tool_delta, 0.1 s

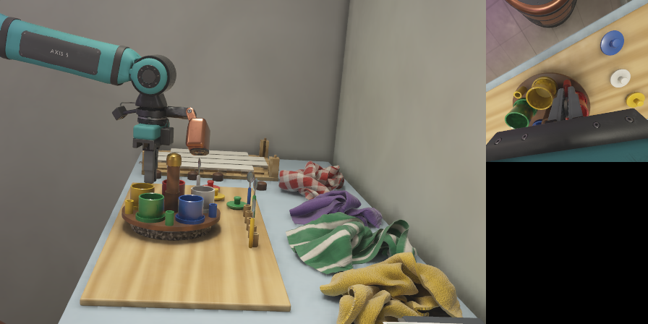R -183 326 1246, 0 100 0, 17 0 99, 7. Camera 428, 1 22 98, 100 -7 0

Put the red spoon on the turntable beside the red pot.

R500500501500500500510
